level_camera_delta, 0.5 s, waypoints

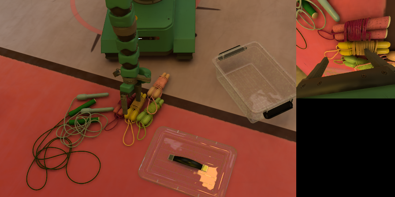R -200 1299 908, -7 91 -40, 41 39 82, 110. Camera 1364, -8 81 58, 100 10 0

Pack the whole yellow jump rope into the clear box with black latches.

R507507522504500499501
